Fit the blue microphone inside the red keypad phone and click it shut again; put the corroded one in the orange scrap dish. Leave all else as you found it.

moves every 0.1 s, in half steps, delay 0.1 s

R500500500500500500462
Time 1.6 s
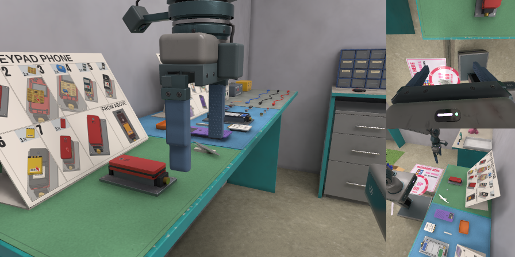C515 R502529327501600500539500592110e580440355

R496500508
R488502521
R474506543500502500500
R462510561
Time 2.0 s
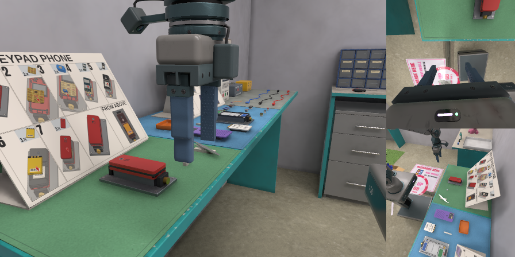C515 R501529329501600500539500592072e579440356

R450514579500504500500
R442516591
R437518599500504500500
R437518602501504502500
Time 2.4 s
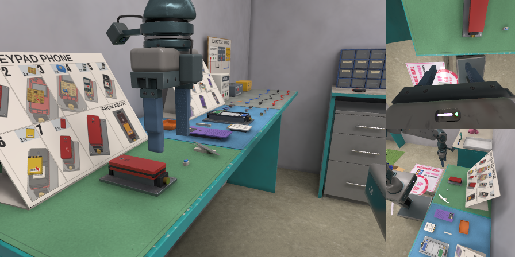C515 R490532346501600500541500591072e573444360

R437516602501504502500
R437516599501504502500
R442520591
R451524577
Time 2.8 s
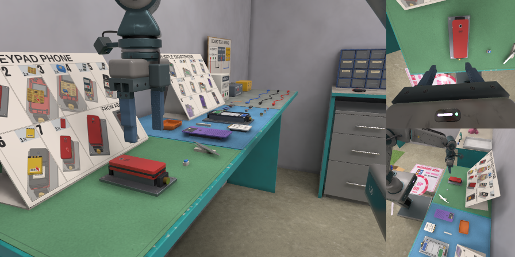C515 R477536366500600500544500590072e563451367

R469528550498502501500
R484532523
R496526505
hold
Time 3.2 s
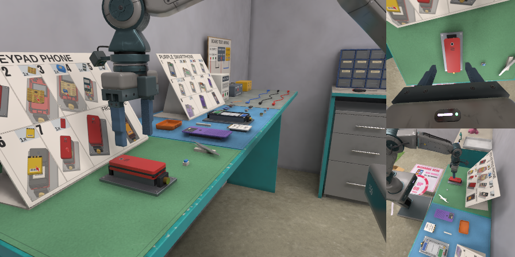C515 R472542375500600499545501590072e556458372

hold
R500498500
hold
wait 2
R499514506500500500487
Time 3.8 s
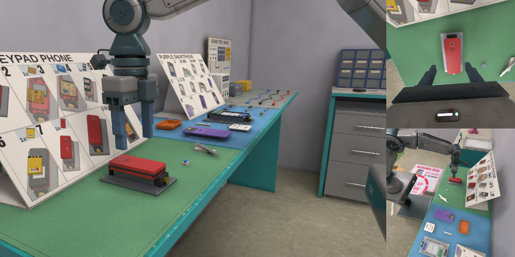C515 R472543375500600500545500590072e556458372

R496532512
R497552514502502499500
R498560511
R499554506500502500500
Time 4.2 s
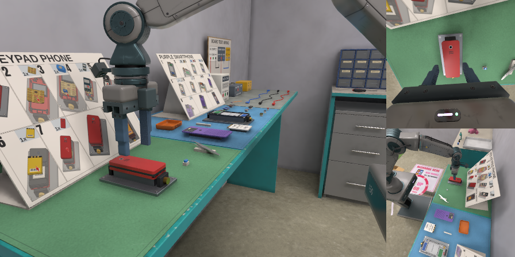C515 R471548377500600500545500589059e554460373

R499538503
R500518500
hold
hold
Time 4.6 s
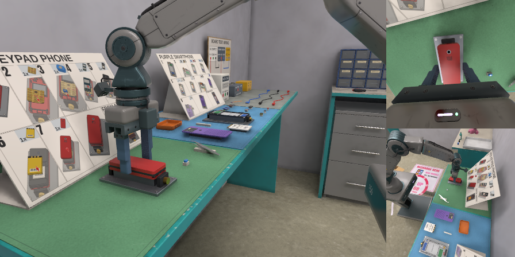C515 R471557377500600500546500589059e552462373

hold
R500500500500500500460
R500500500500500500460
R501500502500500500460
R500500500500500500490
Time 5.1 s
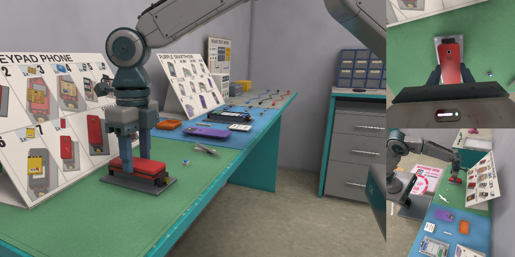C515 R471557377500600500546500589046e552463373

R500500500500500500490
R500500500500500500490
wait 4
R500498500
R500494500
R500488500
R499480498
R494472485
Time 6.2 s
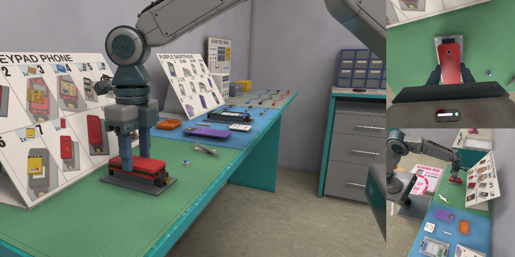C515 R471555377500600500546500589046e552462373

R483468468
R467476438
R456496416
R456532416
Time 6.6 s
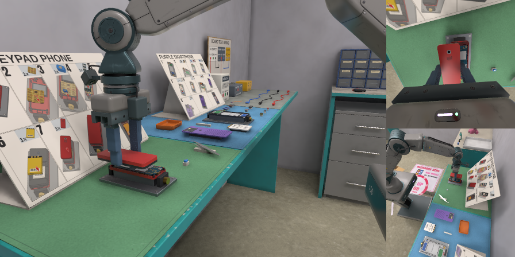C515 R467550369500600500546500589046e551463370

R466558433
R481568465
R493560486
R500538500
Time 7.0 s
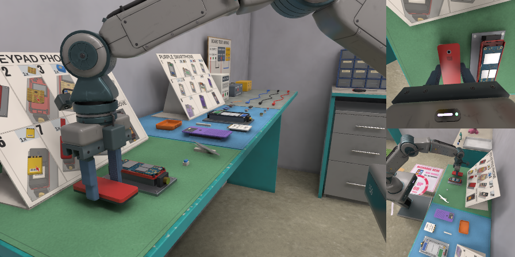C515 R461561357501600500546499589046e544472363

R501518502
hold
hold
R500502500500500500511
hold
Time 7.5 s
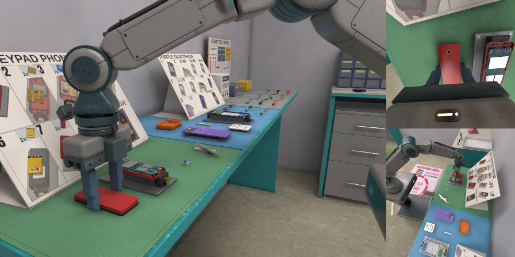C515 R461565357500600500546500589046e542474363

hold
hold
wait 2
R500482500
R501462502500496500500
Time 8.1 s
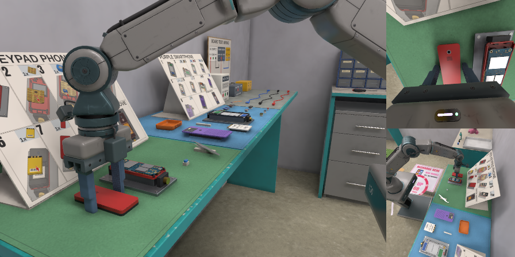C515 R461565357500600500546500589057e542474363

R505444507500474500500
R509442513500448500512
R513452525500428500500
R517466532500420500500
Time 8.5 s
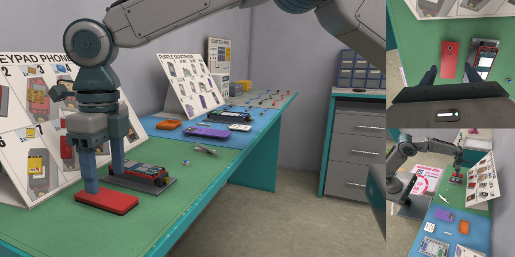C515 R462554359500600500523500597069e545470365

R517482539500418500500
R519490538500418500500
R520496540500416500500
R520500540500416500500
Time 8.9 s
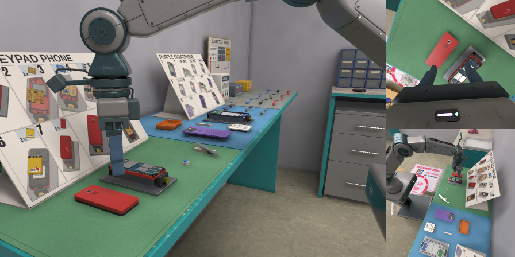C515 R465550366500600500466500594069e549466372

R522504543502418499500
R522506543502420499500
R518516536500432500500
R512526528500450500500
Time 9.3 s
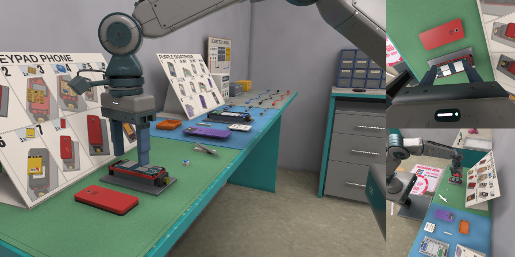C515 R470551375500600500420500560069e552464380

R507528514500472500500
R503518505
R501512502
R500510500
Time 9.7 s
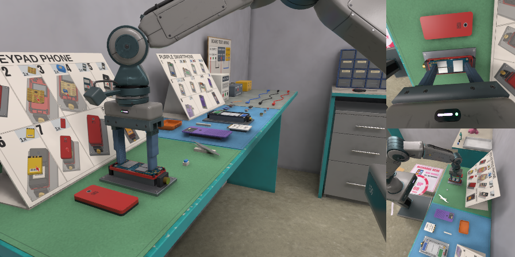C515 R471556377500600500411500546069e553465384

hold
hold
hold
R500502500500500500497
hold
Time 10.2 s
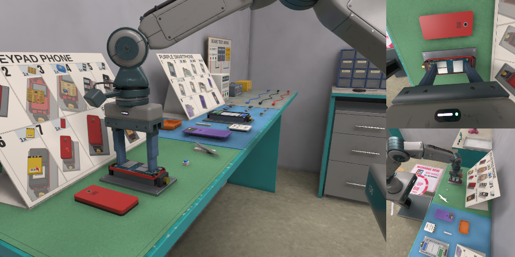C515 R471556377500600500411500546069e552465384

R500502500500500500497
hold
R500502500500500500497
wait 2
R500502500501500502496
R500502500501500502509
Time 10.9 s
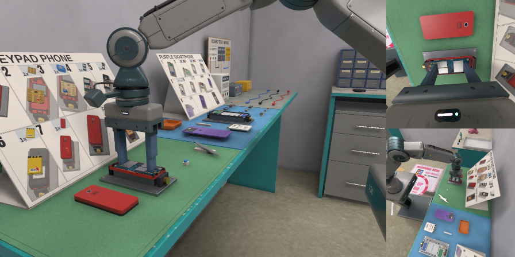C515 R471556377500600500411501545063e552465384

hold
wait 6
R500494500
R499484503
R505470511e512490511
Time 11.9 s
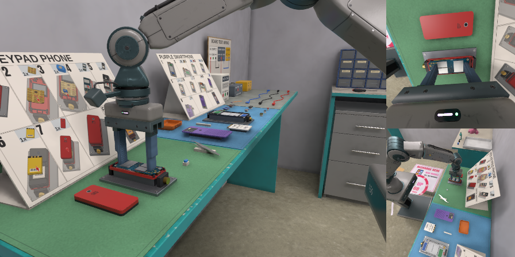C515 R471556377500600500411500545064e553465384

R513462525
R525472553
R535494575
R535530575
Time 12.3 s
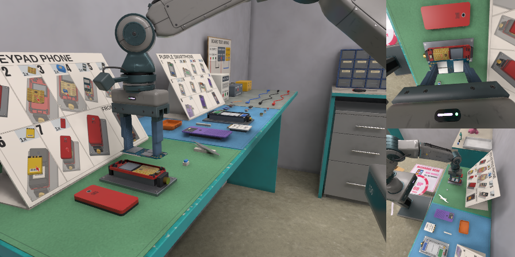C515 R474550385500600500411500545064e556462387

R527558557
R513568530
R505558511
R501534502
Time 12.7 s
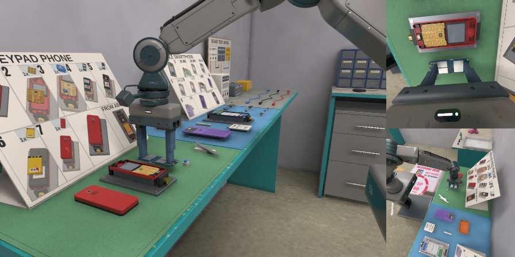C515 R479561395500600500411500545064e558462393

R500516500
R500504500
hold
hold
R500502500500500500510
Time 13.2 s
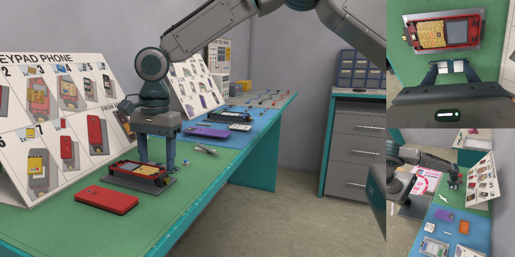C515 R479564395500600500411500545064e557464394

R500502500499500498506
hold
hold
hold
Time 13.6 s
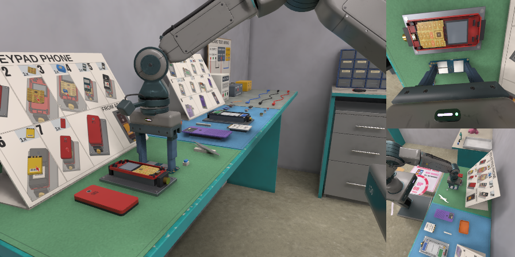C515 R479564395500600500411501545070e557464394

hold
R500488500
R501470497
R502444489
R505432475501502502460
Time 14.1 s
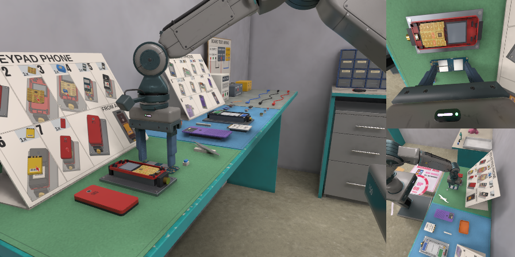C515 R479560394500600500411501545070e558463394

R507444447500502500460
R510468420500500500460
R513492406500500500486
R513506410500500500500
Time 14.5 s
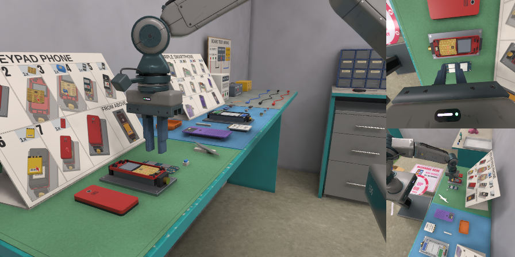C515 R481551382500600500411500546016e561457388

R510522437
R504532468
R500528490
R501520497
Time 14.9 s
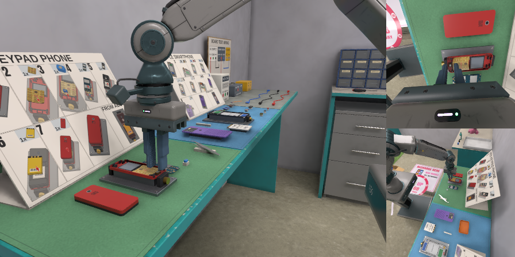C515 R482555371500600500411500546016e561456383

R500512500
R501510502
hold
hold
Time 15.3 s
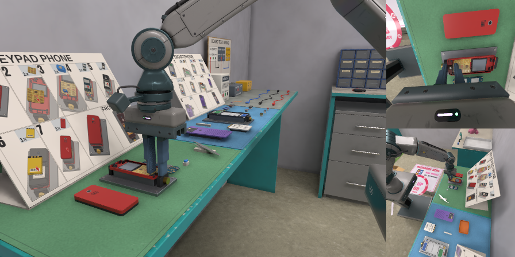C515 R482557371500600500411500546016e559457383

R501502502500500500492
hold
hold
R500502500499500498497
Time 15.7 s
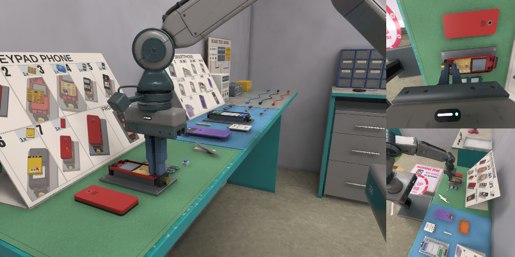C515 R482557371499600500411500546007e560457383

hold
hold
R500502500500500500509
hold
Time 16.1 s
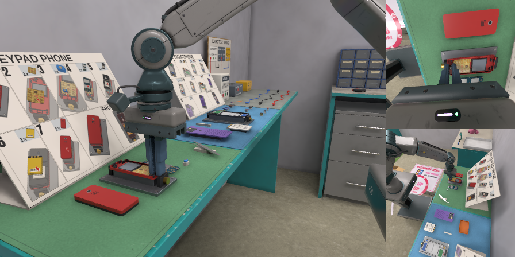C515 R482557371500600500411500546006e559457383

hold
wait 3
R500496500
R499488503
R499472513501504502500
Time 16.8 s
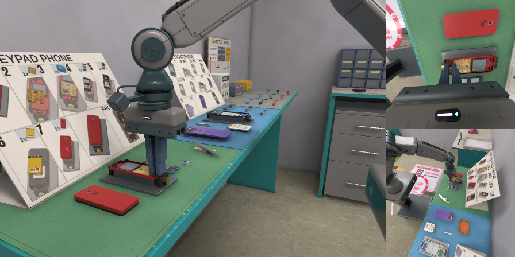C515 R482557371500600500411500546007e559457383

R501462529499508503500
R500468560498516504500
R498484592496524505500
R497494612497530507500
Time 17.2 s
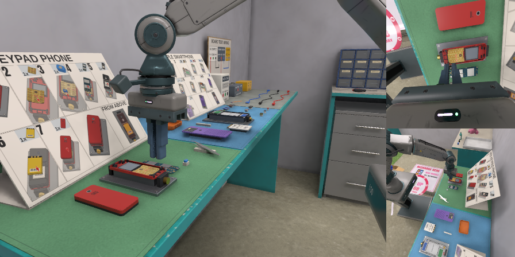C515 R482551379498600499415499553007e563455385

R498498613497534509500
R499498610497538509500
R497500612495540511500
R498500613495542511500
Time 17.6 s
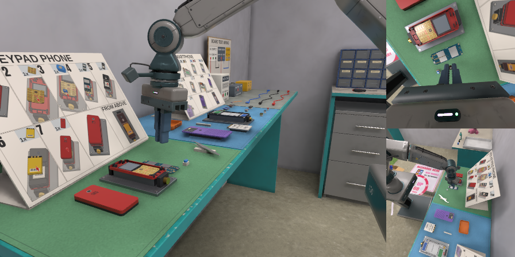C515 R482550402492600498431496572007e566455393

R496500614496542512500
R497500612496544512500
R495500613496544512500
R498498613495546511500
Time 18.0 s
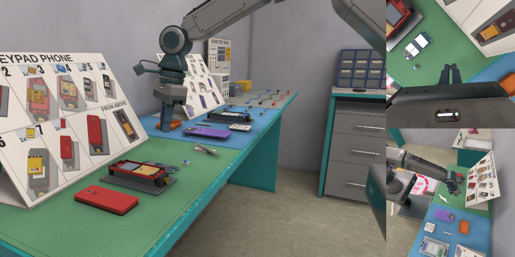C515 R481551425483599498456494590007e568457401

R498498613495544511500
R498500613496544512500
R498500613496542512500
R498498613496542512500
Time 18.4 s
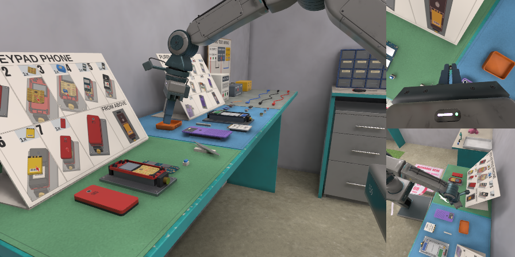C515 R480550448475597502487495599007e568462408

R498500613495540511500
R498500613497538509500
R498502613498534508500
R497512604498530508500
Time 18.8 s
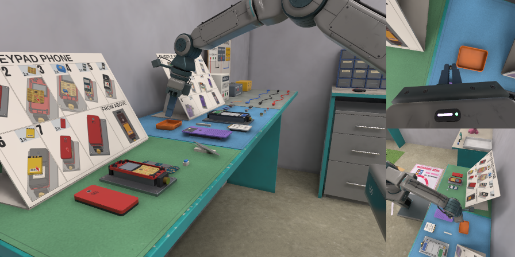C515 R480550471470595506515498599007e567470417

R498526589497524507500
R499536554499516506500
R500534522
R498520501501502502500
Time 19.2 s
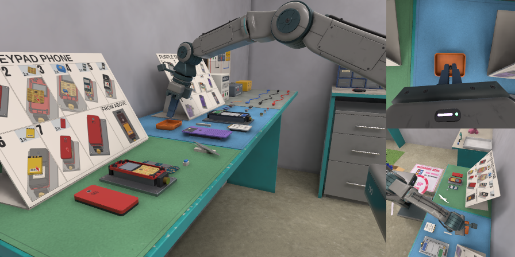C515 R480556487467594510529500596007e565483424

R500508500
hold
hold
hold
R499504498
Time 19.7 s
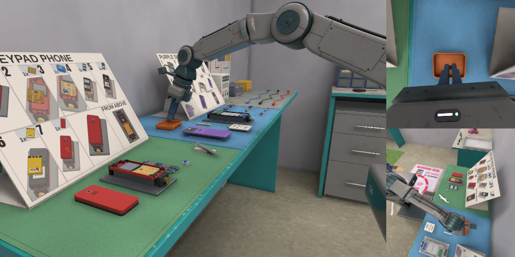C515 R480557487467594510530500595007e564483425

R499508498
R500512500
R500512500
R500512500
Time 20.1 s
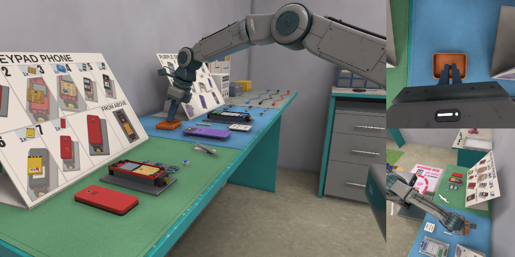C515 R479559486467594510530500596007e564484425

R500512500
R500510500
R502508499
R502506499
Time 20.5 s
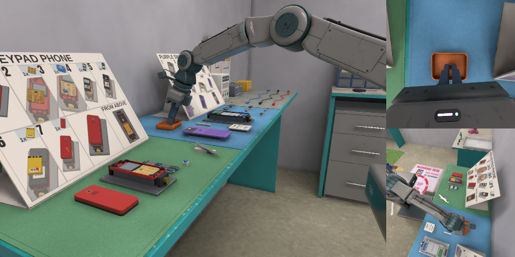C515 R479561486467594510530500596007e564485425

R500504500
R498504501
R500504500
R500506500
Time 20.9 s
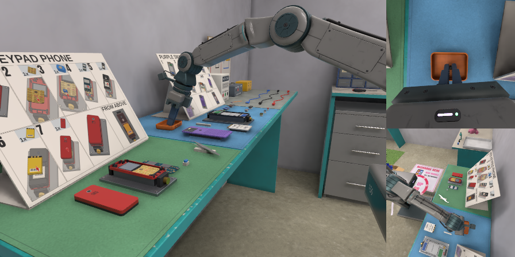C515 R479563486467594510530500595007e564485425

hold
R500500500
hold
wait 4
R500500500500500500510
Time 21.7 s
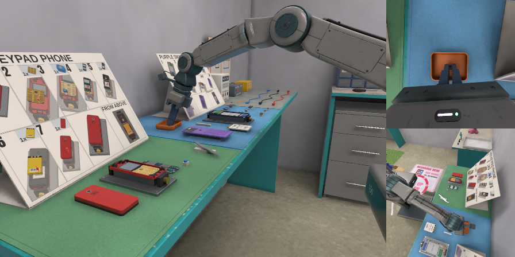C515 R480563486467594510530500595007e564485425

R500500500500500500508
hold
hold
hold
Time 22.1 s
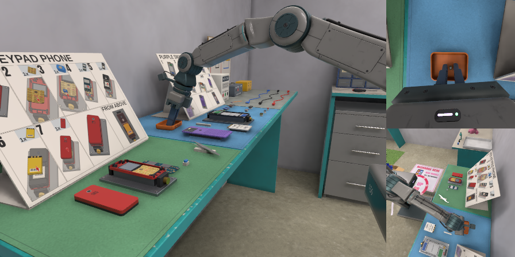C515 R480563486467594510530500595015e564485425

hold
R500492500
R500484500
R500474500
R502470499
R501460494
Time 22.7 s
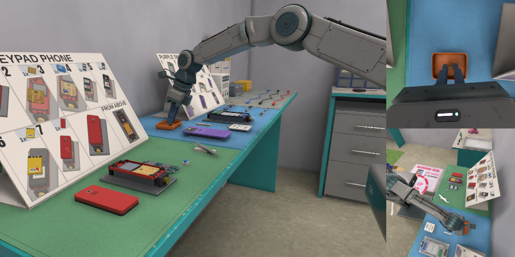C515 R479560486467594510530500595015e564484425

R503452483501496497500
R507456451502484496500
R514470418503470493500
R518486395505460489500
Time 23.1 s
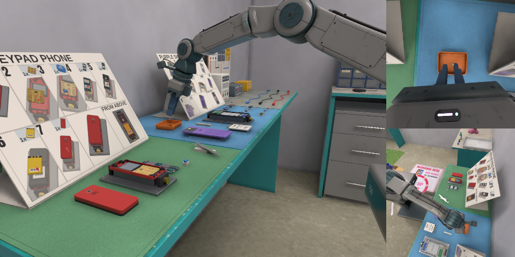C515 R480552482468594509525499597015e566478422

R520496389505456487500
R522502388505452487500
R520500389504448485500
R520500389504444485500
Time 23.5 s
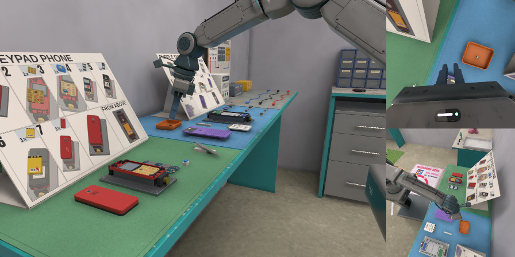C515 R484550460473596504495494600015e570464414

R520502389504442485500
R523502389504442485500
R521500390506444484500
R520500389506446484500
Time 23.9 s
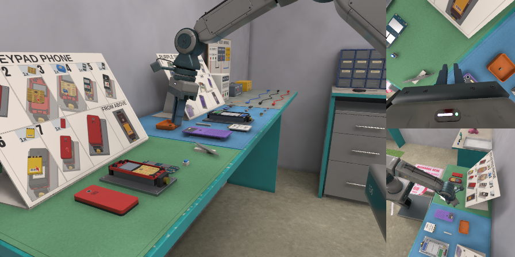C515 R489550438482598498456494590015e573457406

R521500390505446487500
R521502390505450487500
R521502393505454487500
R518514400504460488500
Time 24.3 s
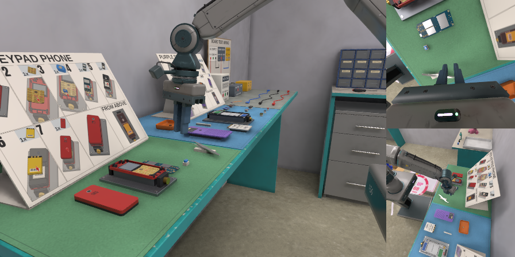C515 R493550416493600498426496567015e574452398

R515524417502466492500
R511534449501478494500
R504534478501490497500
R501524497
